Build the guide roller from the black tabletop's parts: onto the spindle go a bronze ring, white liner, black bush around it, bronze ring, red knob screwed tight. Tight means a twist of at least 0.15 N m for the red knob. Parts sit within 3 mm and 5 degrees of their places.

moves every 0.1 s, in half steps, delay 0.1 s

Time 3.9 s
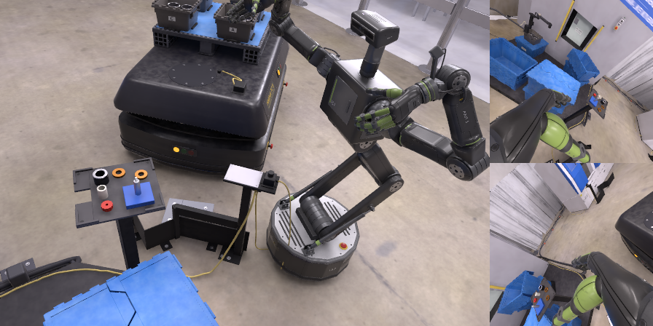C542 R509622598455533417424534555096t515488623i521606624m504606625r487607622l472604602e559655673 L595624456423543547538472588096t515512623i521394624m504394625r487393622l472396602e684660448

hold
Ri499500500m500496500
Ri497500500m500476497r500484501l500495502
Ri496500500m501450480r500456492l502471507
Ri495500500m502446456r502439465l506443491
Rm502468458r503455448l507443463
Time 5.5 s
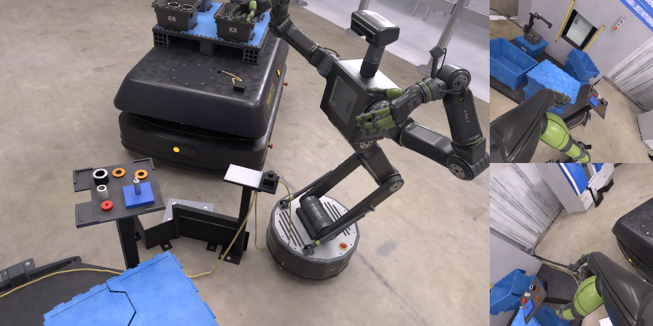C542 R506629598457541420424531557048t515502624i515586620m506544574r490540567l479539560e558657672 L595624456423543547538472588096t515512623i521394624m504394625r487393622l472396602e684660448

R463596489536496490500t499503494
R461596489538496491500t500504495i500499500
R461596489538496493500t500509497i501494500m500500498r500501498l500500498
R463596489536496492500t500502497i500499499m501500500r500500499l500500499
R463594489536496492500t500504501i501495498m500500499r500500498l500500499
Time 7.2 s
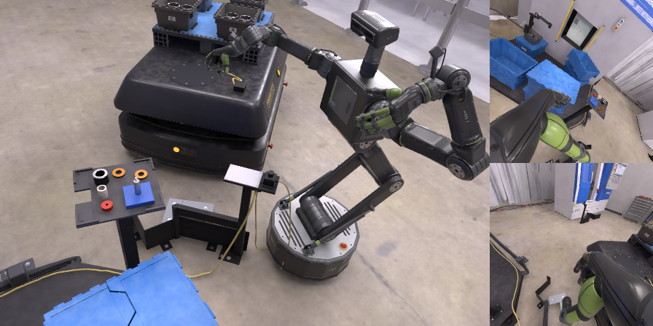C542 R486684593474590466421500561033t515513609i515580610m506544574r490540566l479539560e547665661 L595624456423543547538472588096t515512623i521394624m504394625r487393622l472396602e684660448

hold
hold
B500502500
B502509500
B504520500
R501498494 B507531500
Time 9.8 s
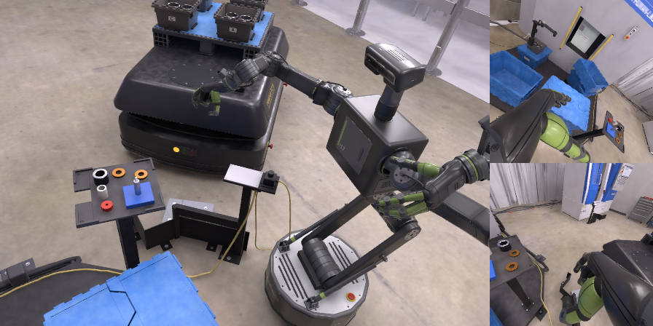C542 R481684520473590466421500561034t515513609i515580610m506544574r490540566l479539560e542665587 L589624382423543547538472588096t515512623i521394624m504394625r487393622l472396602e678660374

B558512499
R498500502 B561512499
B562513499
B563513499
B562512499
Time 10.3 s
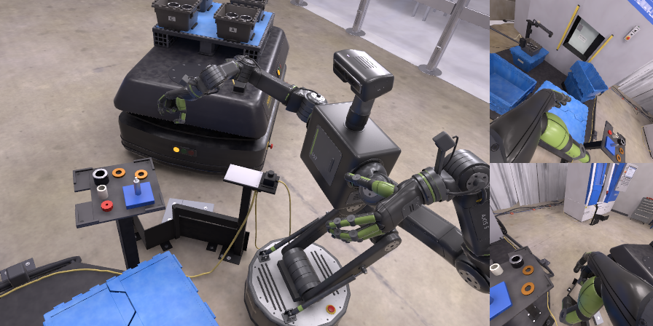C542 R453684504473590466421500562034t515513609i515580610m506544574r490540566l479539560e514665571 L561624366423543547539472588096t515512623i521394624m504394625r487393622l472396602e650660357

B559511499
B556511499
B551511499
B545509500
B538508500
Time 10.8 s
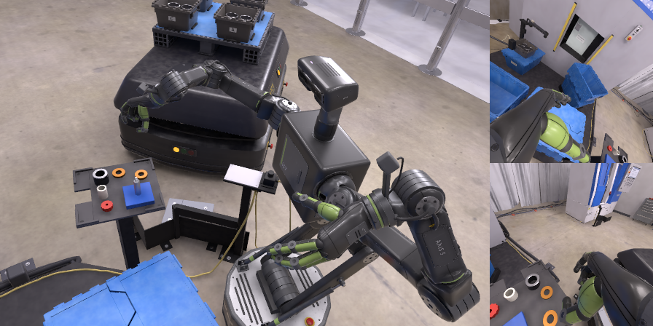C542 R423684487473590466422500562034t515513609i515580610m506544574r490540566l479539560e487665555 L530624348424543548539472588096t515512623i521394624m504394625r487393622l472396602e622660341

B530506499
B521504499
B513502500
hold
hold
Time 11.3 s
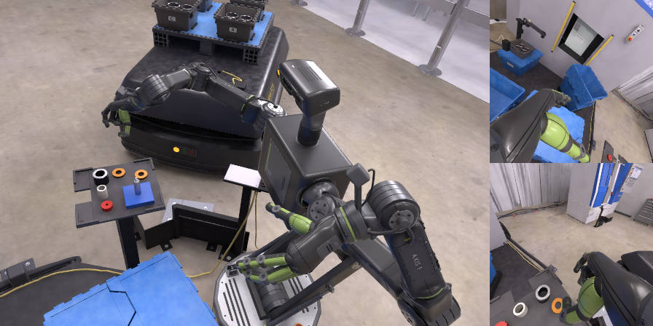C542 R412684480473590466422500562034t515513609i515580610m506544574r490540566l479539560e474665548 L519624342424543548539472588096t515512623i521394624m504394625r487393622l472396602e609660333

hold
hold
hold
hold
hold
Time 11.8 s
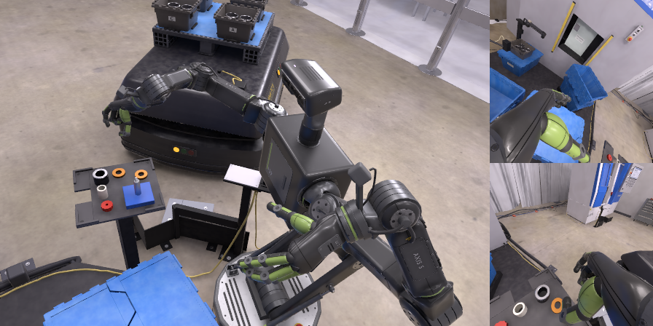C542 R413684481473590466422500562034t515513609i515580610m506544574r490540566l479539560e474665548 L520624342424543548539472588096t515512623i521394624m504394625r487393622l472396602e609660333

hold
R499514494
R497534485500498500500
R494556479
R493568480498498502500
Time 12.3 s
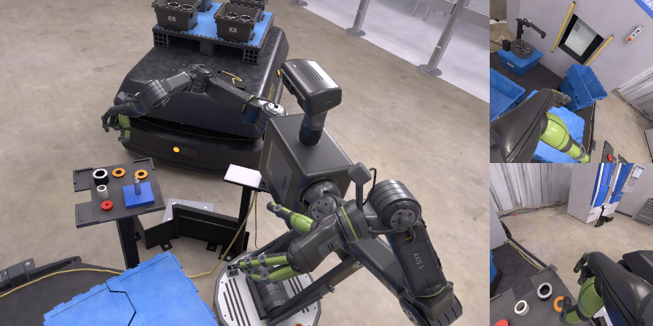C542 R412689478474590466421500562034t515513609i515580610m506544574r490540566l479539560e473667547 L520624342424543548539472588096t515512623i521394624m504394625r487393622l472396602e609660333

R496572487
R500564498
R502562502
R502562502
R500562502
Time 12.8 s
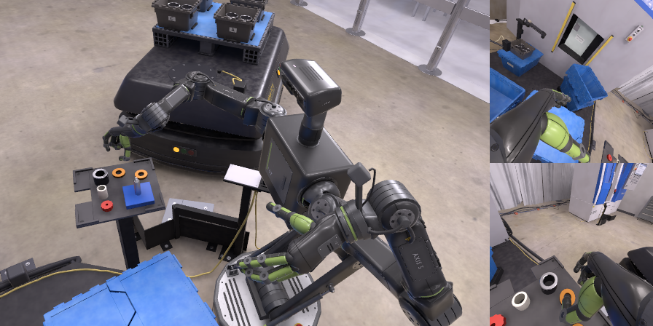C542 R411708476473590465421500561034t515513609i515580610m506544574r490540566l479539560e473674547 L520624342424543548539472588096t515512623i521394624m504394625r487393622l472396602e609660333

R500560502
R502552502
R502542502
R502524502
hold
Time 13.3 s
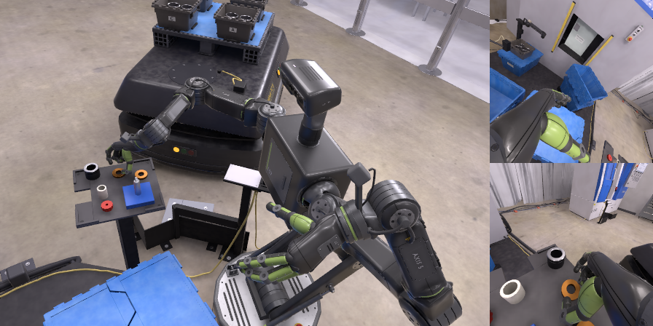C542 R411722476473590465421500561034t515513609i515580610m506544574r490540566l479539560e473680548 L520624342424543548539472588096t515512623i521394624m504394625r487393622l472396602e609660333

hold
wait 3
R502510502
R504520503
R502524502
R500520502
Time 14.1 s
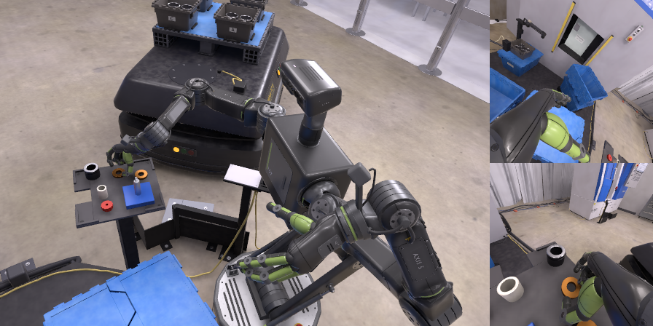C542 R411724476473590465421500561034t515513609i515580610m506544574r490540566l479539560e473682548 L520624342424543548539472588096t515512623i521394624m504394625r487393622l472396602e609660333

R502516502
R502512502t501505497i501495497
R502506502
R500506502t500505498
Rt500506499i500495500
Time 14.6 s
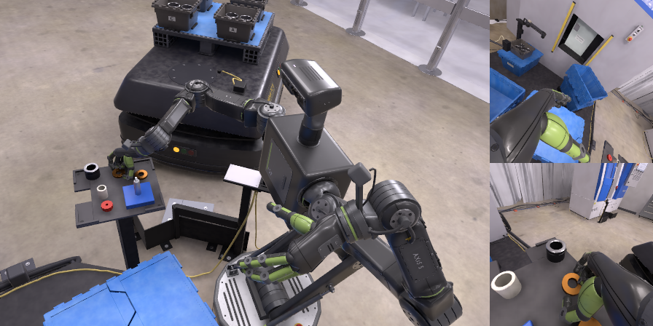C542 R411728476473590465421500561028t517517607i516576608m506544574r490540566l479539560e473683548 L520624342424543548539472588096t515512623i521394624m504394625r487393622l472396602e609660333

hold
Rt500499500i500500501
Rt500503499i501496498m500500499r500500499l500500499
Rt500508498i501492497m500500497r500500497l501500497
Rt501512497i502489496
R502498502t500509498i501492497m500500497r500500497l501501497
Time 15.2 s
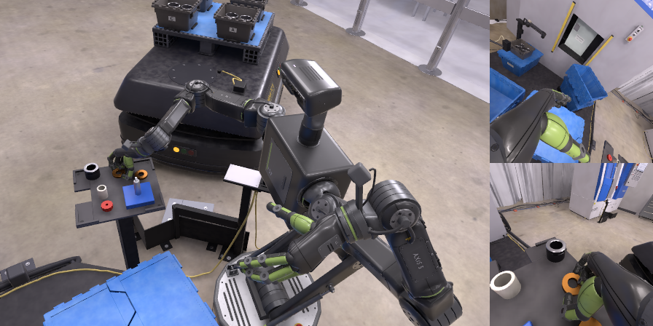C542 R411729476473590465421500561024t517520606i517573607m506544573r490540565l479539558e473683548 L520624342424543548539472588096t515512623i521394624m504394625r487393622l472396602e609660333

R500486502t500510498i501490497m500500497r500500497l501500497
R500468502t500506499i501494499m500500497r500500497l500500498
R500448500t500503499i501496499m500500497r500500497l500500498
R507436497500498500500m500500497r500500497l500500498
R520432481500494500500t500505499i500495499m500500497l500501498
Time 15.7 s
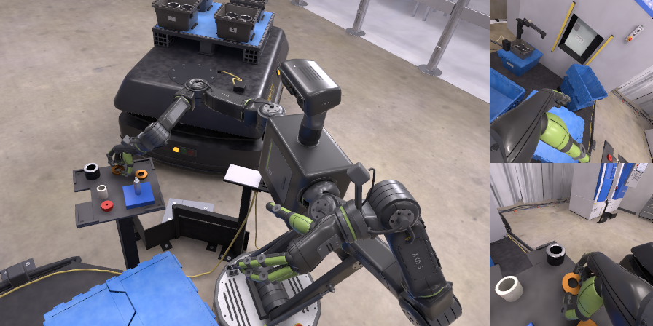C542 R411723476473590465421500561023t516520606i517573607m506544568r491540560l479539554e473681548 L519624342424543548539472588096t515512623i521394624m504394625r487393622l472396602e609660333

R535438464500488500500t500506499i500494498m500500497r499501498l500501498e494468489
R549448446500484500500t501507498i501492497m500500497
R556456437500482500500t501509498i501491497m500501498l500501499
R559460435500482500500t501510497i502490496r500501499
R558462437500482500500t501511497m500501499l500501499
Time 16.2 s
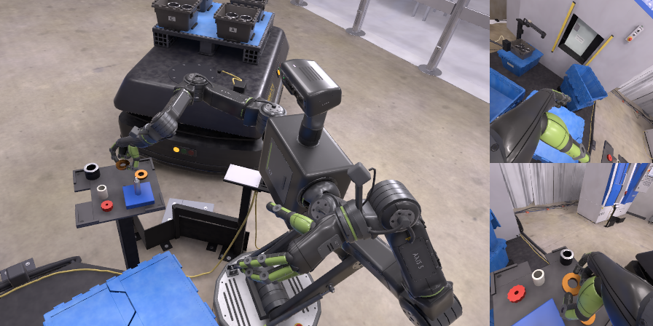C542 R421708465477590462414500552023t517520607i517573607m506544563r490541557l478541552e471674544 L520624342424543548539472588096t515512623i521394624m504394625r487393622l472396602e609660333

R553466445500482500500t501513496i502488496r500502499
R541474455500484500500
R527496472500490498500
R515514486
R507514495
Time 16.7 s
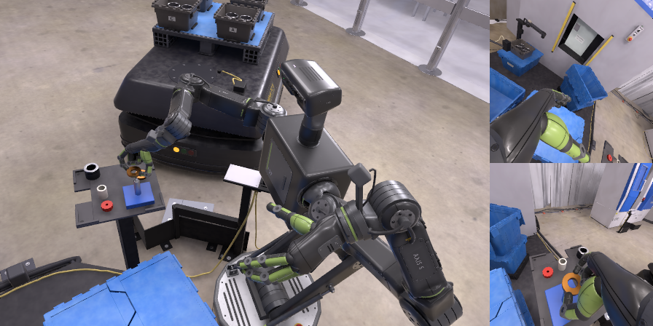C542 R433702451483590460408500539024t517520606i517573607m506545563r490543556l478542551e468671536 L520624342424543548539472588096t515512623i521394624m504394625r487393622l472396602e609660333

R502506500
hold
R502500502
hold
hold
hold
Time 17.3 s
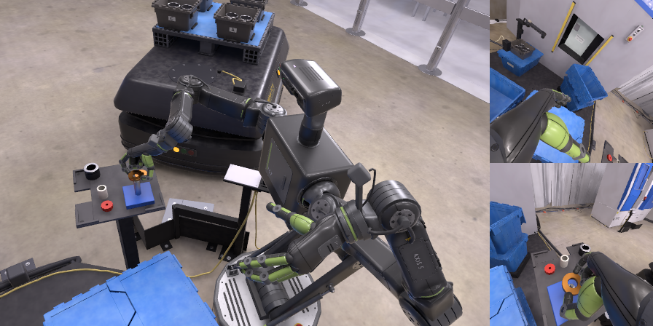C542 R434704450483590460408500539024t517520606i517573607m506545563r490543556l478542551e467672535 L520624342424543548539472588096t515512623i521394624m504394625r487393622l472396602e609660333

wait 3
R501504504
R501512506
R501518504
R500516502
R500512502
R500510502
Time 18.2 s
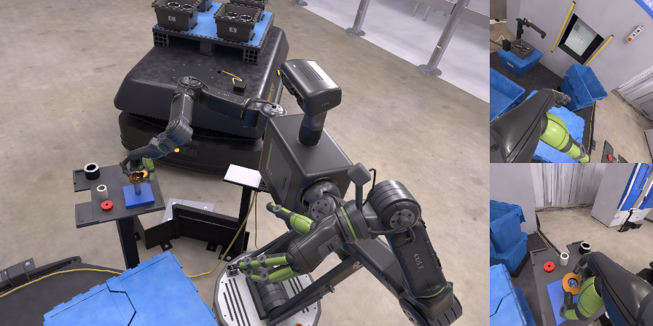C542 R434708450483590460408500539024t517520606i517573607m506545563r490543556l478542551e467674535 L520624342424543548539472588096t515512623i521394624m504394625r487393622l472396602e609660333

R502508502
R502506502
R501506504
R499506504
hold
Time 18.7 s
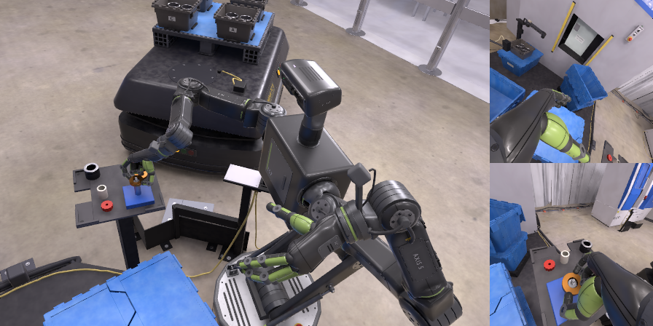C542 R434710450483590460408500539024t517520606i517573607m506545563r490543556l478542551e467675536 L520624342424543548539472588096t515512623i521394624m504394625r487393622l472396602e609660333

hold
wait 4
R501500504
hold
hold
hold
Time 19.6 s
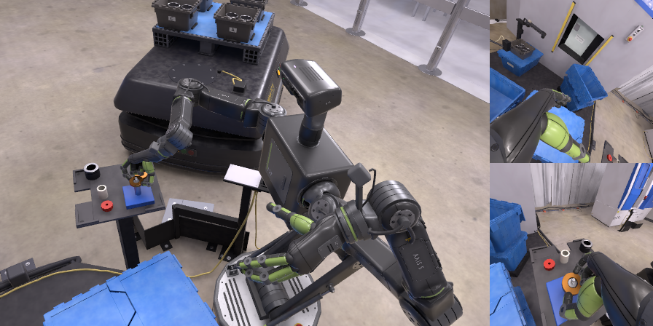C542 R434711450483590460408500539024t517520606i517573607m506545563r490543556l478542551e467675536 L520624342424543548539472588096t515512623i521394624m504394625r487393622l472396602e609660333

R499508504
R499518504
R501528504
R499532504
R499534504
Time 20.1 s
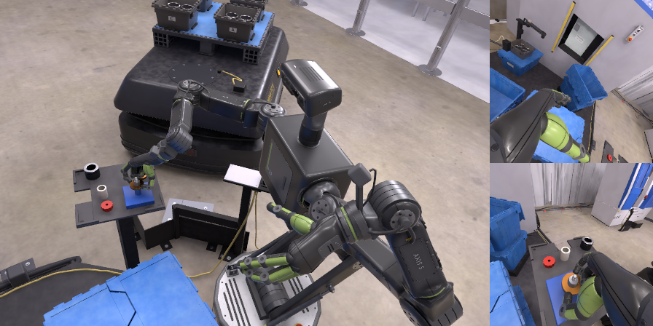C542 R434716450483590460408500539024t518520606i517573607m506545563r490543556l478542551e467677536 L520624342424543548539472588096t515512623i521394624m504394625r487393622l472396602e609660333

R499534504
R499528504
R499520504t500510497i501491497
R499510504t500503499i500497499
R499506504t500499500i500501500
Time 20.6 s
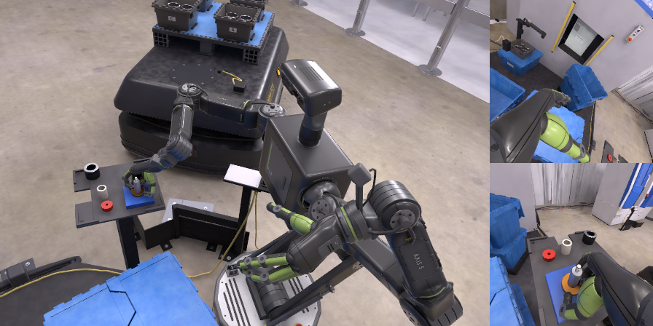C542 R434723450483590460408500539024t518520606i517573607m506545563r490543556l478542551e467681536 L520624342424543548539472588096t515512623i521394624m504394625r487393622l472396602e609660333

R500500502t499497500i500503500
R501494504t499495501i500505500
R503482507t498493504i499507504m500499505r500500503l500499504
R504470511t498495504m500498507r500499504l500499503
R506460513t498498502i499502503m500498508r500498507l501498506
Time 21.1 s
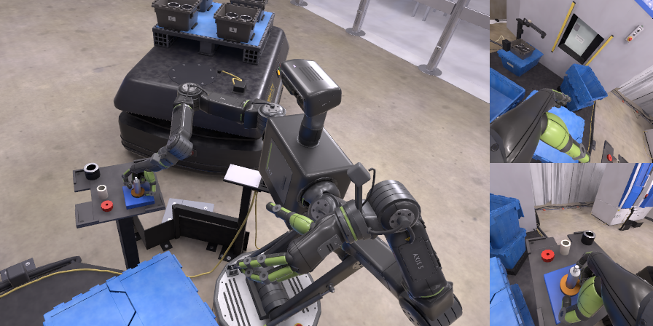C542 R434721451483590460408500539034t516513609i516580610m506544565r490542558l478541553e468681537 L519624342424543548539472588096t515512623i521394624m504394625r487393622l472396602e609660333

R506458513t499500500m500500506l500499503
R504474509m500501504r500501503l500500503
R501490504r500500502l500500502
Rm500500501r500500502
Rm500500501
Rl501500501
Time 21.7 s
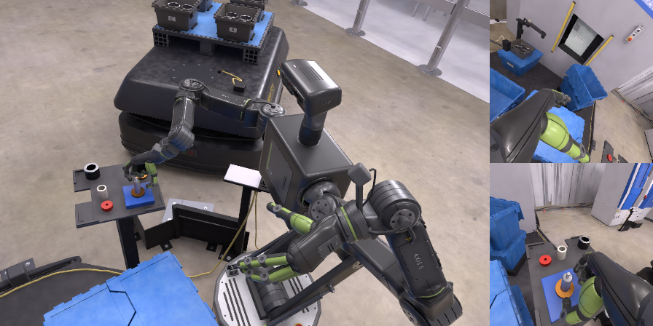C542 R435715453483590460408500539035t515512610i515581612m506544574r490541565l478539558e468677539 L520624342424543548539472588096t515512623i521394624m504394625r487393622l472396602e609660333

Rt501499503i500503504m500500504
Rt503492510i502511511m499505523
Rt500484513i503519512m498528544
Rt499479509i505519507m498551543r500499501
Ri506509502m499550524
Ri505504500m503535506
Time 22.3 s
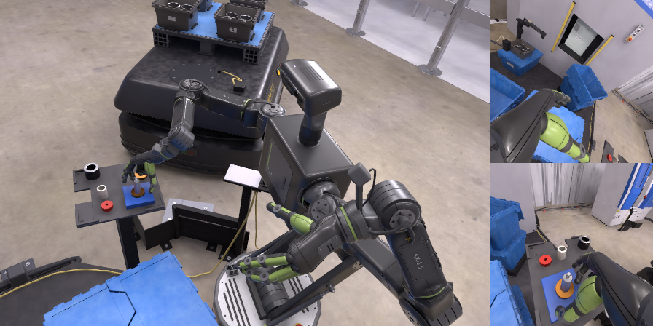C542 R435715453483590460408500539075t516496624i518602625m504570619r490541566l479539559e468677539 L520624342424543548539472588096t515512623i521394624m504394625r487393622l472396602e609660333

Rt500497499m502517500
hold
hold
hold
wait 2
R502482502
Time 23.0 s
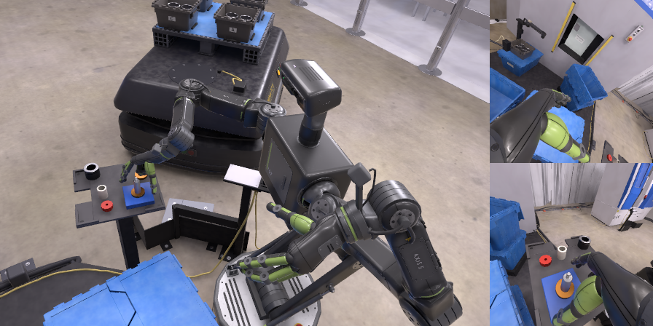C542 R435715453483590460408500539096t515488623i523606624m506606625r490540567l479539559e468677539 L520624342424543548539472588096t515512623i521394624m504394625r487393622l472396602e609660333

R498462502
R482442501
R462436499t500511502i500492501m500494500
R434452496496500501500t500518502i500486501m500488500
R414478494493498505500i501487500m500488500
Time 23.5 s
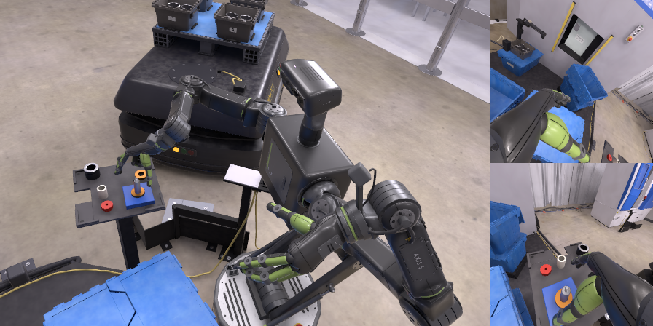C542 R432706453483590460408500539096t515488623i523605624m506606625r490540567l479539559e468673537 L520624342424543548539472588096t515512623i521394624m504394625r487393622l472396602e609660333

R407498495491498504500t499511500i501489500m500488500
R417512497493500505500t499511499i500488500m500488500
R438526497t500512500i500487500m500488500e494512487
R458536498498500502500t500510500i500489500m500488500e497512493
R476538500t500503500i500495500m500494500
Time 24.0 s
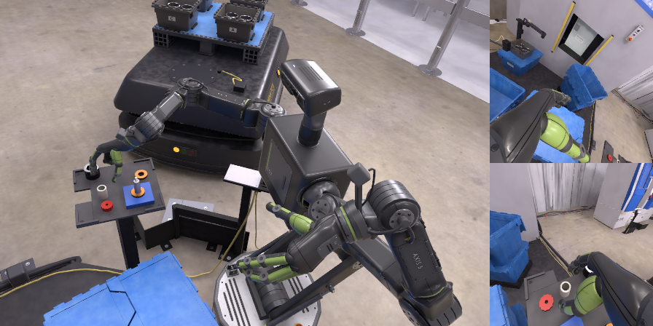C542 R410705451481588455408500538054t515513624i524581625m506584625r490540567l479539559e467675534 L519624342424543548539472588096t515512623i521394624m504394625r487393622l472396602e609660333

R491536502t500502500i500497500m500495500
R500520502m500499500r500500499
R502506502t501508499i499495499m500496499r500500498l500500499
Rt500503500i500498500m500498500r500500499l500499500
Rt500499500i500501500r500500501l500500501
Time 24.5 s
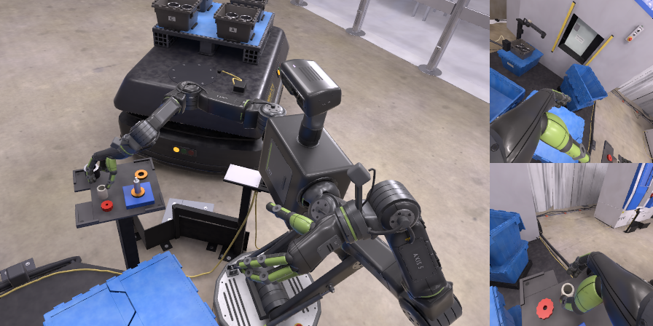C542 R406712450481587455408500538040t515520624i524573625m506576625r490540566l479539559e466677533 L519624342424543548539472588096t515512623i521394624m504394625r487393622l472396602e609660333

Rr500500501l500500501
Rt500498500
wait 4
R502510502
R502520502
R502526502
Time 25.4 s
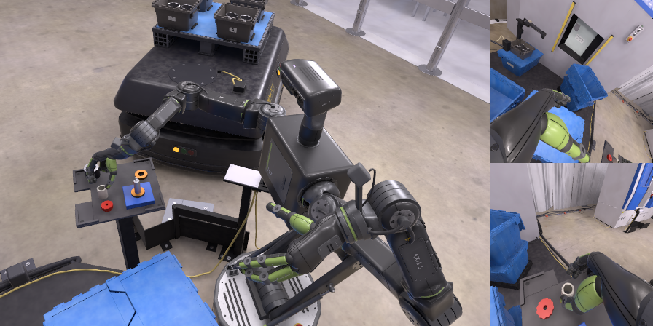C542 R406712450481587455408500538040t515519624i524574625m506575625r490540566l479539560e466678533 L520624342424543548539472588096t515512623i521394624m504394625r487393622l472396602e609660333

R502524502t500501500
R502520502t500505500i500498500m500498500r500500499l500500499
R502512502i500496500m501495500r500501500l501500500
R500504502t500505500i500496500
R500502502t500504500i500496500m500495500
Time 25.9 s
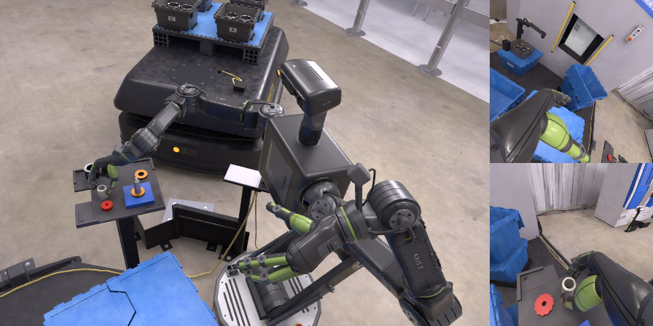C542 R406719450481587455408500538034t515523624i524572625m506572625r490540566l479539559e467681534 L520624342424543548539472588096t515512623i521394624m504394625r487393622l472396602e609660333

Rt500504500i500496500m500495500
Rt500504500i500496500m500495500
Rt500499500i500496500m500499500r500499500
Ri500496500
Rt500503499i500499500m500498499
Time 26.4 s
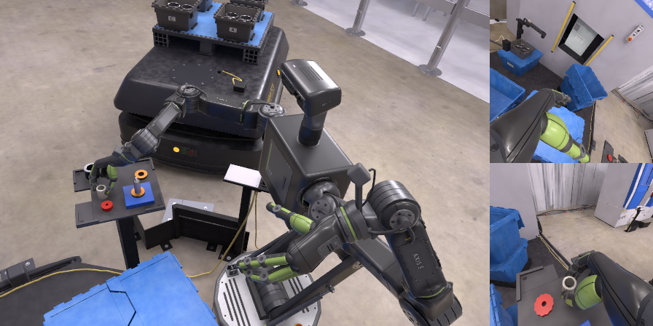C542 R406719450481587455408500538026t515526625i524567625m507567626r490541566l479539560e467681534 L520624342424543548539472588096t515512623i521394624m504394625r487393622l472396602e609660333

Rt500510498i500499499m500495498r500500498l500500499
R502496502m500496499r500500497l500500497
R501484504i499497499m500496499r500500497
R503468505t501509498i499496499m500494498r500500497l500500497
R508448503t501510498r500500497
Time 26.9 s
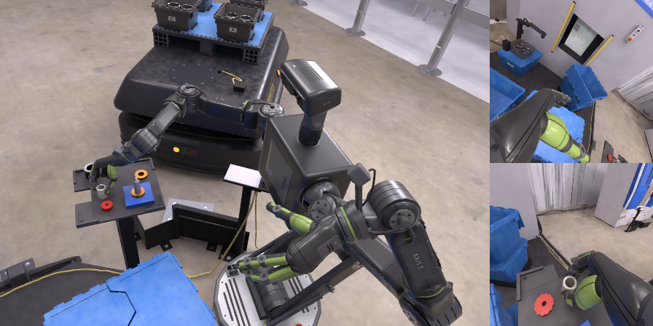C542 R406718450481587455408500538024t515528624i524566625m507567626r490540564l479539557e467680534 L519624342424543548539472588096t515512623i521394624m504394625r487393622l472396602e609660333

R518436503m499494498r500500497l501501498
R544436504r500500497l501501498
R570440507r500500497l500501498
R582442507
R584446507t500512497i500495499m500493498r500501498l500500498
